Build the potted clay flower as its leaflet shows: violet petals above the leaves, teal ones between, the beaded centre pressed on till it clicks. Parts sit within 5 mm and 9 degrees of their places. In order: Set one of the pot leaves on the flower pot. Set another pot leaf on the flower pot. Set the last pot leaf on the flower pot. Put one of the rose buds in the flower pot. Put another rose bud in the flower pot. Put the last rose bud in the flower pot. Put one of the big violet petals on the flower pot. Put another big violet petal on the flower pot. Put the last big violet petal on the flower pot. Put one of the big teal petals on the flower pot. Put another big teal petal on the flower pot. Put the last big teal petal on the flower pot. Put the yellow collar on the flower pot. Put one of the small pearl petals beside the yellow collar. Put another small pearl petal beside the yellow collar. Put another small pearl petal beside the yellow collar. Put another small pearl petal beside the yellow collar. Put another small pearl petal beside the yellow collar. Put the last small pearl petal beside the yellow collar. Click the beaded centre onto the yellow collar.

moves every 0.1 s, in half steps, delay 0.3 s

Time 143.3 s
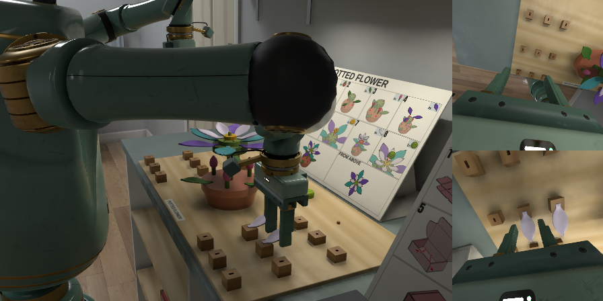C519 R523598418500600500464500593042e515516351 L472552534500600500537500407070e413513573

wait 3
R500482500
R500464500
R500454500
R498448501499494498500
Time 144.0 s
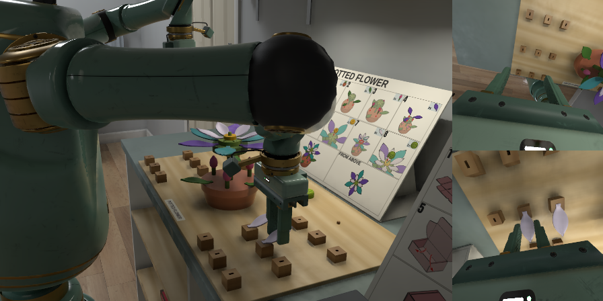C519 R523597418500600500464500593026e515515351 L472552534500600500537500407070e413513573

R498438501499464498500
R495428504499430498500
R492428509500410500500
R488436517498402501500
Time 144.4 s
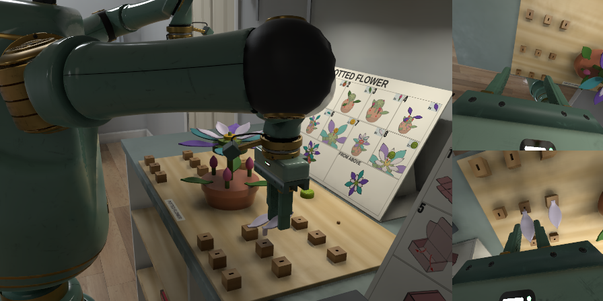C519 R522587418500600500460500592026e513510349 L472552534500600500537500407070e413513573

R486446525497400500500
R481456532499400498500
R478464534500400500500
R475472536500400500500
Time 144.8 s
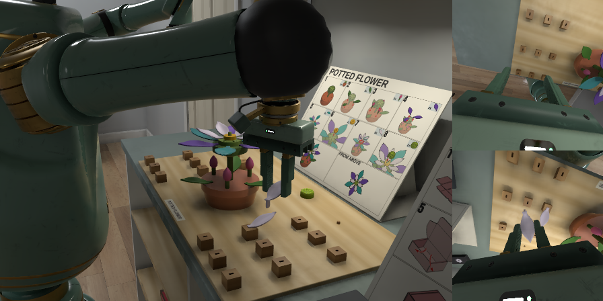C519 R521573420500600501412500547026e513506350 L472552534500600500537500407070e413513573

R474478539500400500500
R474484542501400502500
R474488542501400502500
R473490540502398499500
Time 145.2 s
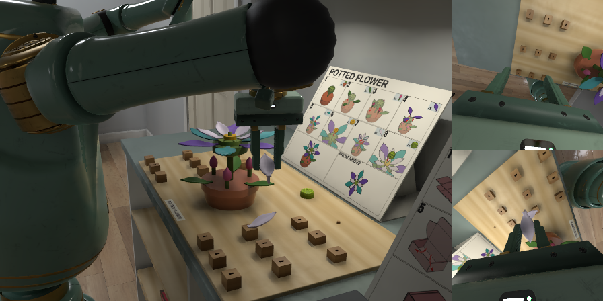C519 R516566428500600501403500476026e516507356 L472552534500600500537500407070e413513573

R473490540502398499500
R472490543500400500500
R471490544501400502500
R471490544501398502500
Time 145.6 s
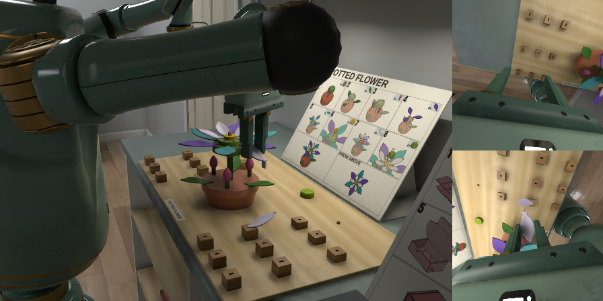C519 R512564435499600501437500422026e518509363 L472552534500600500537500407070e413513573

R469488546500400500500
R468488551500400500500
R463490558500400500500
R460492563500406500500
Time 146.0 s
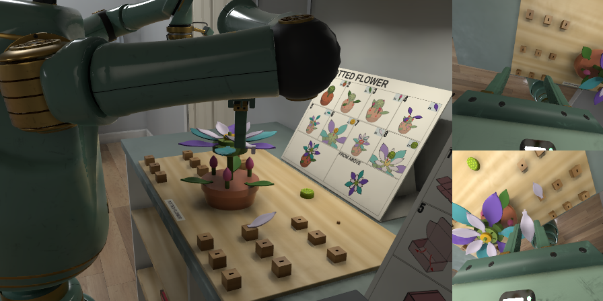C519 R506562445497600500506500400026e521513374 L472552534500600500537500407070e413513573

R463500558500434500500
R471510544500466500500
R484510522500488500500
R495504506
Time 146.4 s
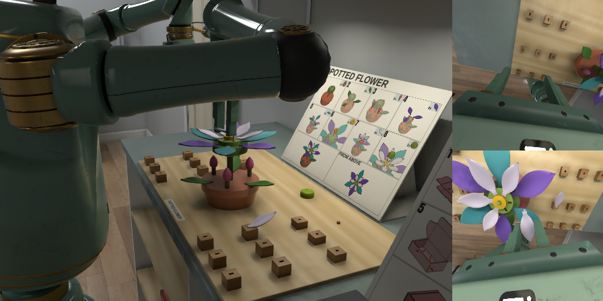C519 R499560456497600497570500428026e522516390 L472552534500600500537500407070e413513573

hold
hold
R501502502499500498500
R504504502496498495500
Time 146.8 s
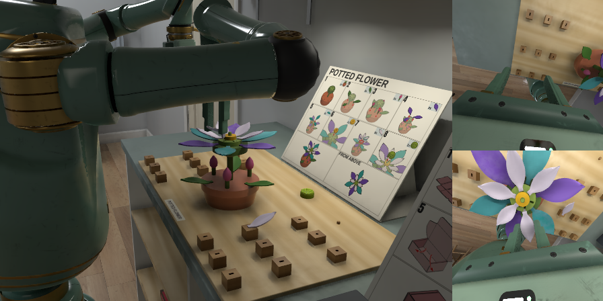C519 R495561462498600497580500440026e521518398 L472552534500600500537500407070e413513573

R502504503
R501504502
R499506498
R498508497
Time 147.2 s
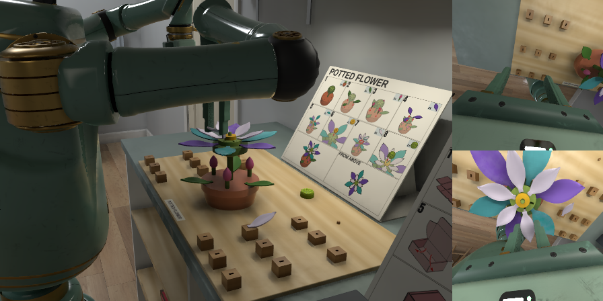C519 R496562463500600495581497441026e521518399 L472552534500600500537500407070e413513573

R499510498
R500510500
hold
hold
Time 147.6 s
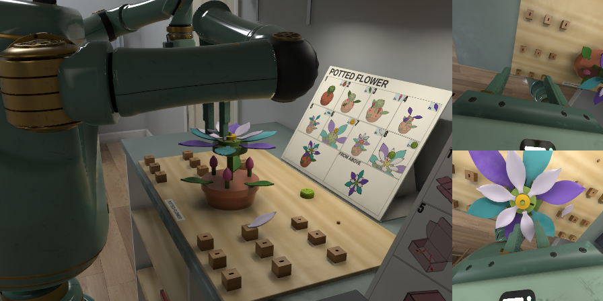C519 R495563463500600495581497441026e521519399 L472552534500600500537500407070e413513573

hold
R500506500
R500512500
R499510498
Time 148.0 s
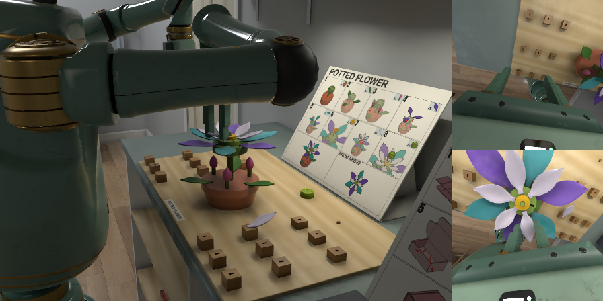C519 R496565463500600495581497441026e521520399 L472552534500600500537500407070e413513573

R499504498499500498510
R499502498499502498508
hold
hold
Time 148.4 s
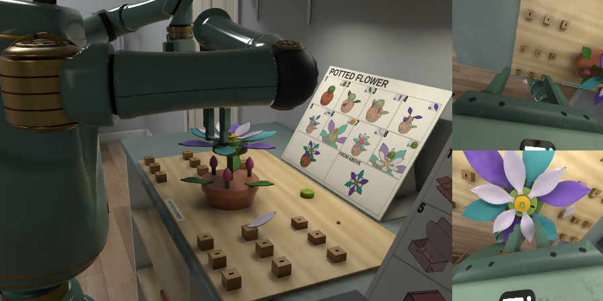C519 R496566463500600495581497441026e521521399 L472552534500600500537500407070e413513573

R500496500
R498480501
R500464497500502500508
R507458482500522500500
R515466464501548502500e503462458
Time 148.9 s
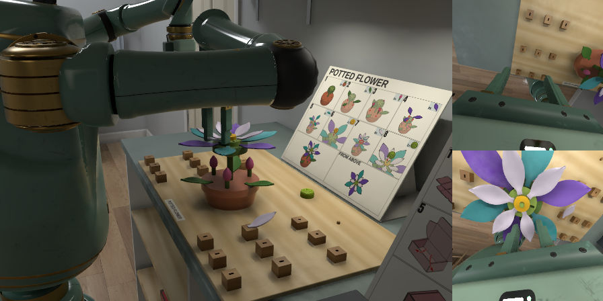C519 R496566463500600494580496440034e521520399 L472552534500600500537500407070e413513573

R521484452501576502500e504472439
R524502449501594502500
R522510453502602499500
R520512457502604499500
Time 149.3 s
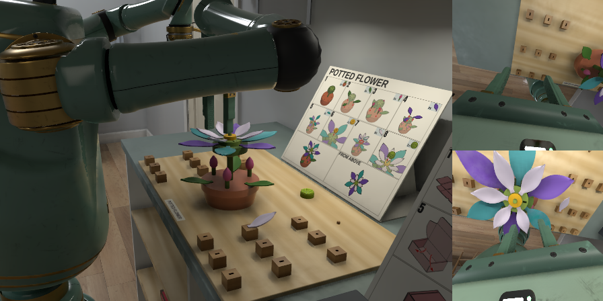C519 R498559458499600495564497423042e521513391 L472552534500600500537500407070e413513573

R518512461500604500500
R520512463500606500500
R519512466500604500500
R520514467499604498500
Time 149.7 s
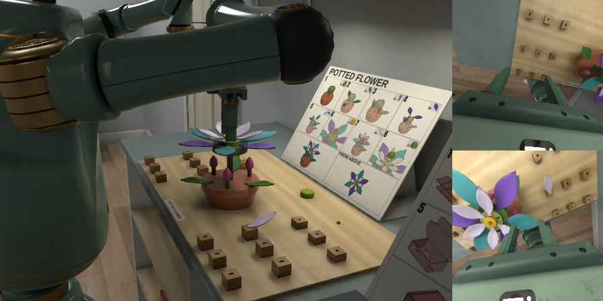C519 R503561449497600498495498400042e521507378 L472552534500600500537500407070e413512573

R520514467499602498500
R522516469499604498500
R526518471502606499500
R525520474500604500500
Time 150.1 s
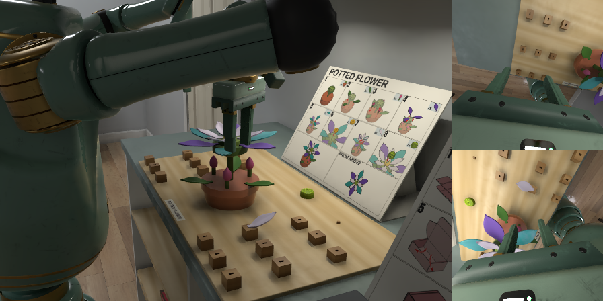C519 R506564442497600500434498425042e519504371 L472552534500600500537500407070e413512573

R525526476500602500500
R524530482499604498500
R519538486497604500500
R514544489498602501500
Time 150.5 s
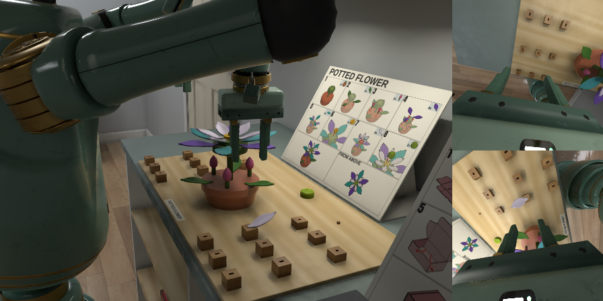C519 R512569436499600502400499501042e516500364 L472552534500600500537500407070e413512573

R511554492500602500500
R508560494500598500500
R504562495500570500500
R500556497500536500500
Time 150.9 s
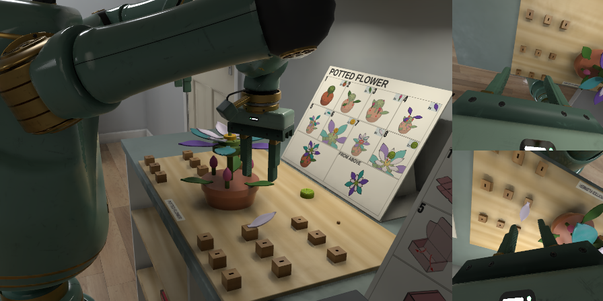C519 R516576433500600500422499562042e516499364 L472552534500600500537500407070e413512573

R500534500500512500500
hold
R499500498502500499500
R499498498
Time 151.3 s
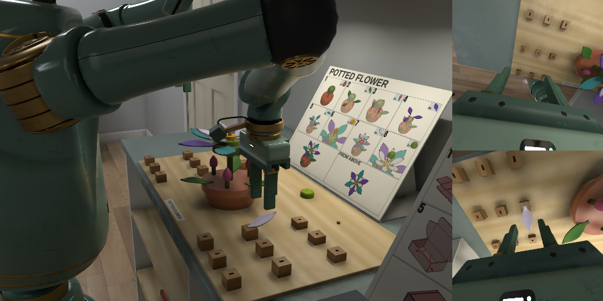C519 R517590432500600499463500593042e518504367 L472552534500600500537500407070e413512573

hold
R500500500
R500514500
R499528498
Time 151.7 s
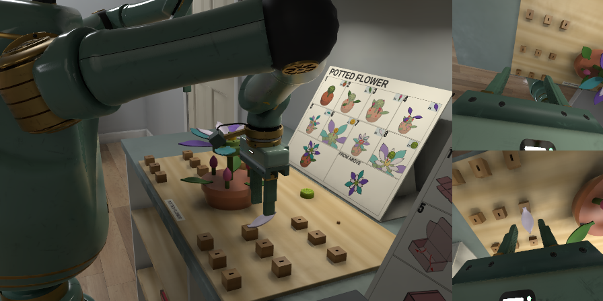C519 R517590432500600500464500593042e518504367 L472552534500600500537500407070e413512573

R499536498500502500500
R499534498
R499520498
R499506498
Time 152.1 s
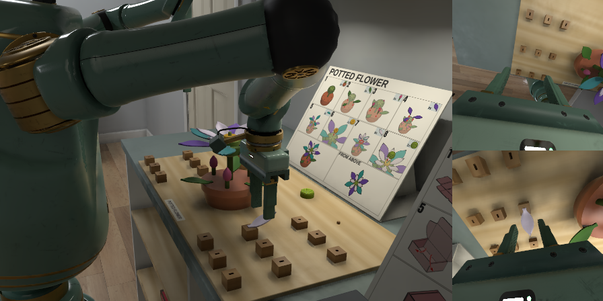C519 R517594432500600500464500593042e519507368 L472552534500600500537500407070e413512573

hold
R500500500500500500475
hold
hold
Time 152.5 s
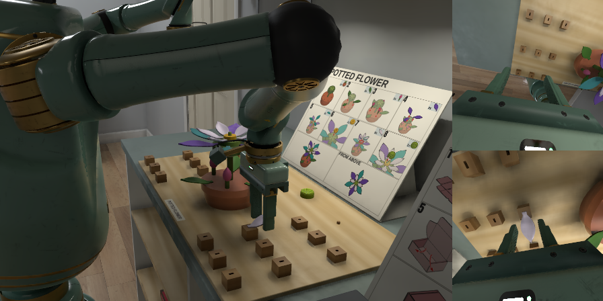C519 R517598432500600500464500593042e519509368 L472552534500600500537500407070e413512573

hold
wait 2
R499480498
R499462498
R499450498
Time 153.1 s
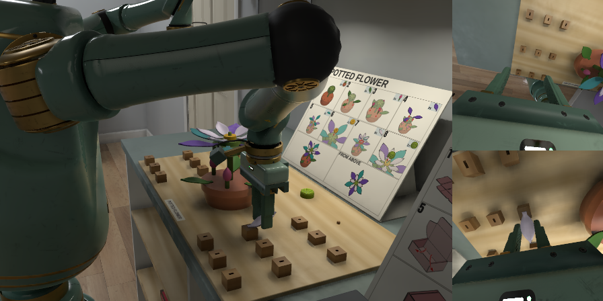C519 R517598432500600500464500593026e519509368 L472552534500600500537500407070e413512573

R498442501
R498418507
R494402512498492501500
R494422512500456500500
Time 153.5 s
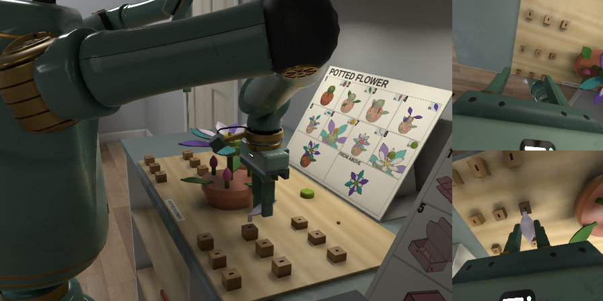C519 R517588432500600500465500593026e518503366 L472552534500600500537500407070e413512573

R496458511499418498500
R498482507499398498500
R498486507499394498500
R496488508500392500500
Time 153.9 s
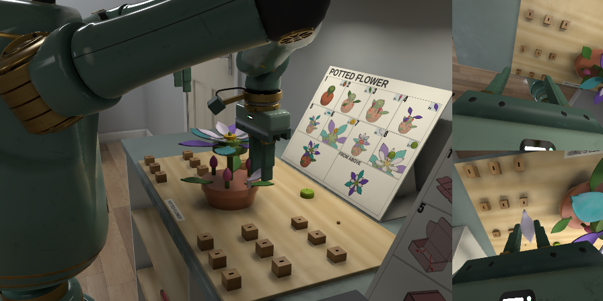C519 R516573434501600501438500578026e516496365 L472552534500600500537500407070e413512573

R496488508500394500500
R498490507500394500500
R498490507499394498500
R495490506499392498500
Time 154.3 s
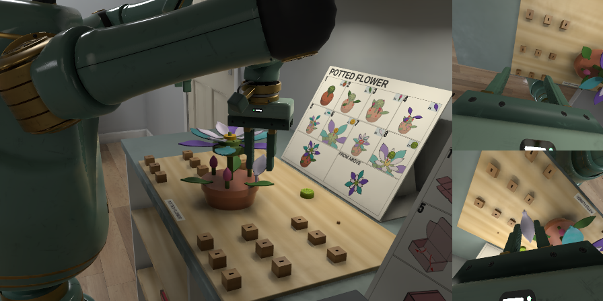C519 R516571436500600501401500512026e517502364 L472552534500600500537500407070e413512573

R495492506500392500500
R495492506500394500500
R498492507500394500500
R496492508500394500500
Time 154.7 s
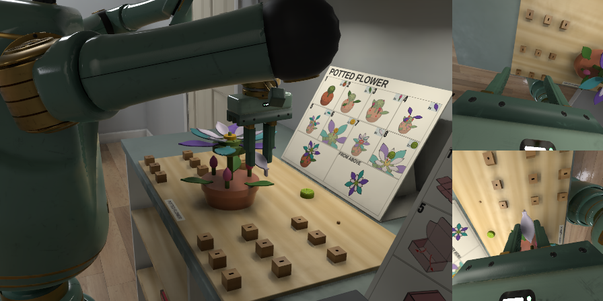C519 R515569437499600501415500447026e518506365 L472552534500600500537500407070e413512573

R496492508500392500500
R495492506500394500500
R496494505500394500500
R496494508500392500500
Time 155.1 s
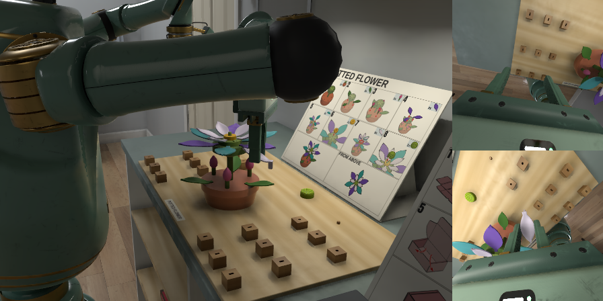C519 R514567439498600500477500403026e519512366 L472552534500600500537500407070e413512573

R496492508498392501500
R496492508498394501500
R497494510500394500500
R496494511500394500500
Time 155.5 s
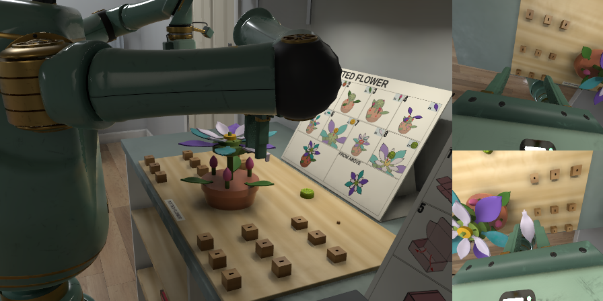C519 R514566440498600498561500420026e521518370 L472552534500600500537500407070e413512573

R496492511499394498500e504534525
R492492513499394498500
R491492522499398498500e503514530
R483482550500430500500e503488558
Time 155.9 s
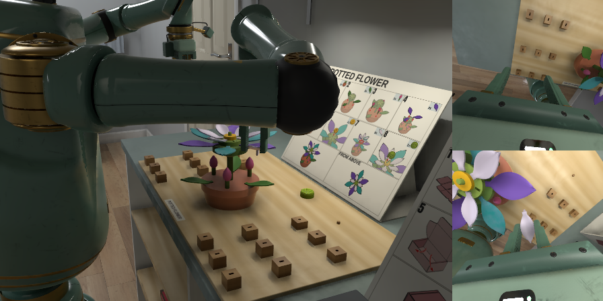C519 R513564443500600497599500485026e522525374 L472552534500600500537500407070e413513573

R472474579500464500500
R470486580500486500500
R479502558
R489506528
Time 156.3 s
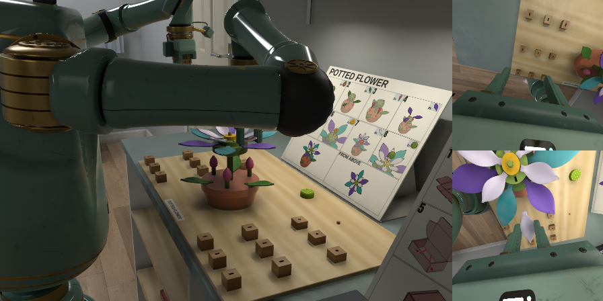C519 R510561453501600496593500537026e522524386 L472552534500600500537500407070e413513573

R494502509
hold
hold
R500502503503500498500
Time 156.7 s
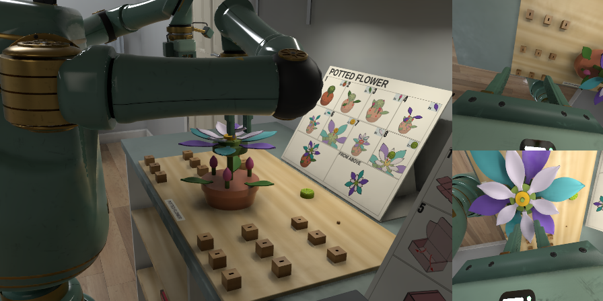C519 R507561461501600497592500539026e521524394 L472552534500600500537500407070e413513573

R499504506506500498500
R498506504
R500506500
R499508498
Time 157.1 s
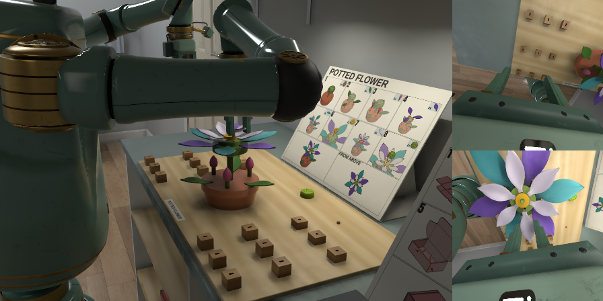C519 R507562461502600499592498539026e521525394 L472552534500600500537500407070e413513573

R500508497
R499508498
R500508500
R498506501
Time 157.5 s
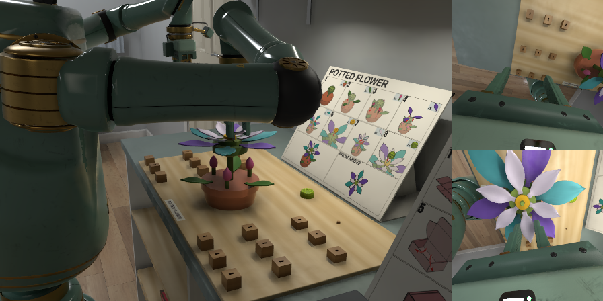C519 R507564461502600499592498539026e521527394 L472552534500600500537500407070e413513573

hold
hold
hold
R500506500498500497500
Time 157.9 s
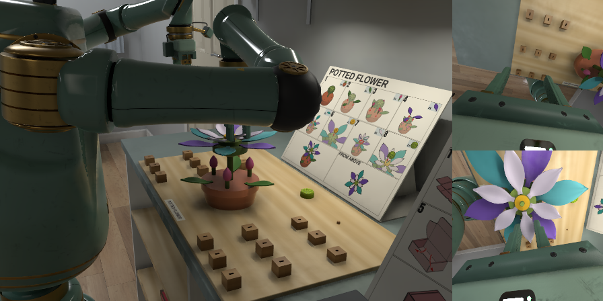C519 R507565462502600499592498539026e521528394 L472552534500600500537500407070e413513573

R500512500494498495500
R500512500
R498506501499500498510
R500502500500502500508
hold
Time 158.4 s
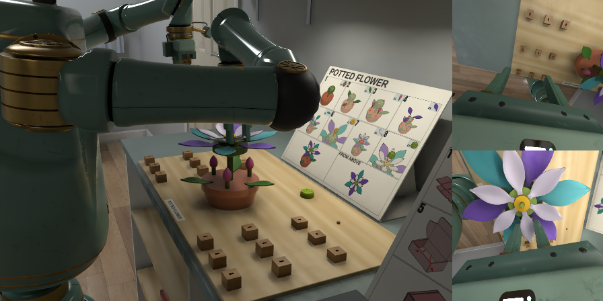C519 R507566462504600496592497540026e521528395 L472552534500600500537500407070e413513573

hold
R497496500
R497482500
R503466500500500500516
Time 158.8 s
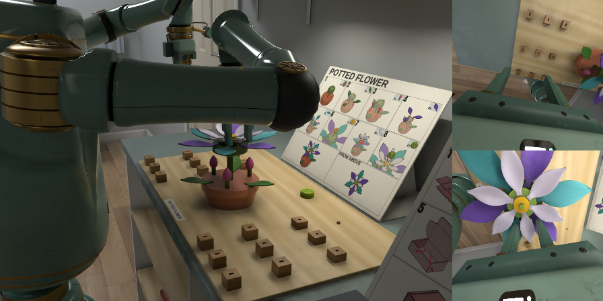C519 R507567462504600496592498539034e521528396 L472552534500600500537500407070e413513573

R522454506500504500500
R542456513501512502500
R574470525501524502500
R598486531503534500500
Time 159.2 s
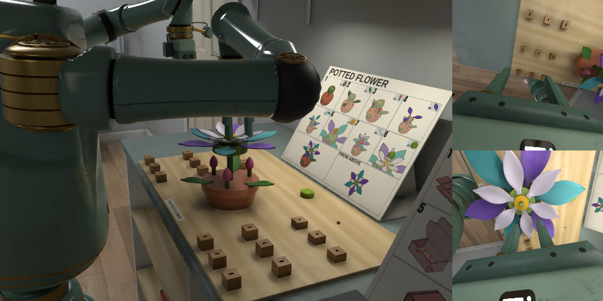C519 R508562462504600496592498539048e521525396 L472552534500600500537500407070e413513573

R609500536503542500500
R612510536503548500500
R602532533503550500500
R590558530504552499500
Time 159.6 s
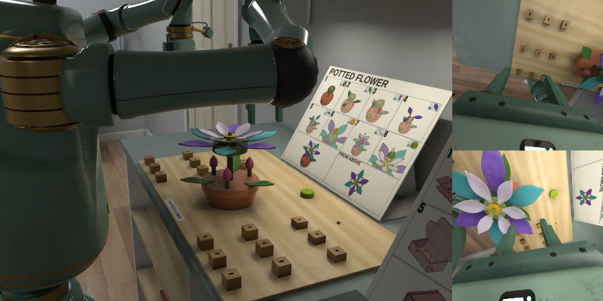C519 R527557469502600496599499516050e520521401 L472552534500600500537500407070e413513573

R563586520504552499500
R536608511503548498500
R515618504503542498500
R504612502503534498500
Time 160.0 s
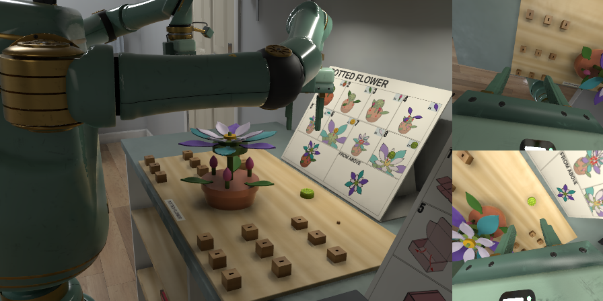C519 R544565475499600498599500484050e518524409 L472552534500600500537500407070e413513573

R498594501503522498500
R497570500502510496500
R499538498
hold
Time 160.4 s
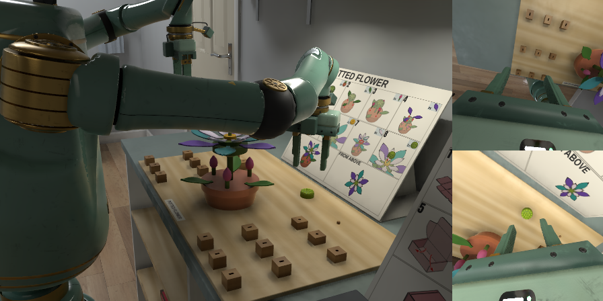C519 R547591476499600499590501456050e515539412 L472552534500600500537500407070e413513573

hold
hold
R498514501
R500528503
R500534503
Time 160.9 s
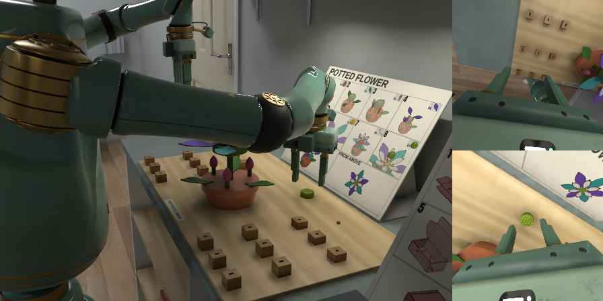C519 R547596475500600500589500455050e514542411 L472552534500600500537500407070e413513573

R500532503
R498520501
hold
hold
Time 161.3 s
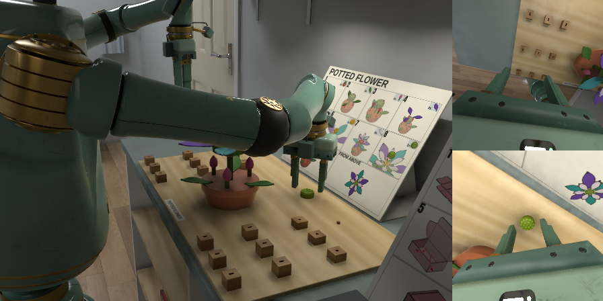C519 R548601476500600500589500455050e513545413 L472552534500600500537500407070e413513573

R500498500500502500471
hold
hold
hold
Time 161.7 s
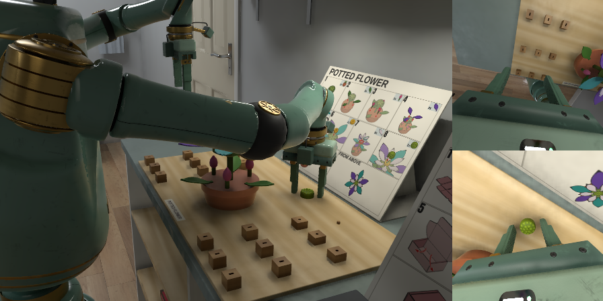C519 R548603476500600500589500455050e513545413 L472552534500600500537500407070e413513573

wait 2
R499478498
R499454498
R500422500
R500400500
